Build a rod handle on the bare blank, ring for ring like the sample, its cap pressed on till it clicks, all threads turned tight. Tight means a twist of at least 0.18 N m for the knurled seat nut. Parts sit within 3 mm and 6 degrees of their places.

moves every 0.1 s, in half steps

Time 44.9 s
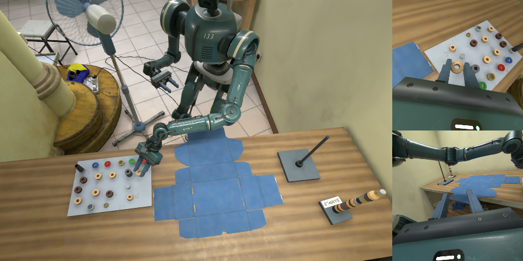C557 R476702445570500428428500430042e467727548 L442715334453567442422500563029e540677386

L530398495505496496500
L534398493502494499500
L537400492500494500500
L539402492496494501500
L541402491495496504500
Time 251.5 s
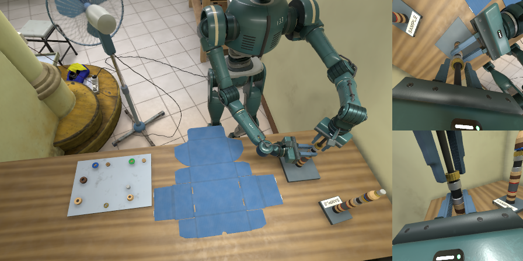C557 R634702354600500495495500400025e543687422 L632689354500600500431500572036e658651422

L498502499500468500500
hold
L500500500500500500481
hold
hold
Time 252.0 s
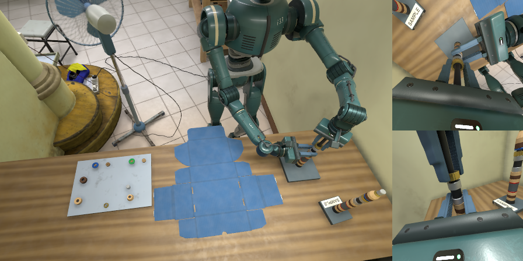C557 R634702354600500495495500400025e543687422 L632689354500600500426500567028e658651422

hold
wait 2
L500500500500546500500
L500500500500590500500
L500500500500608500500
L500500500500610500500e509486501
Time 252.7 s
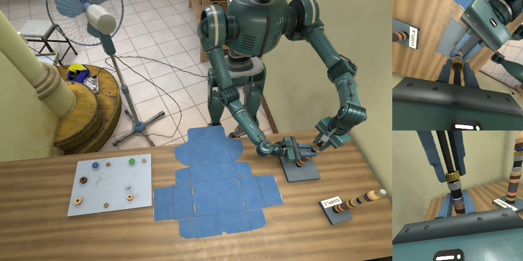C557 R634702354600500495495500400025e543687422 L632689354500600500468500595028e659650422

L500500500500612500500
L500500500500610500500
L501500498500610500500
L501500498500610500500
L500500500500610500500e507486500
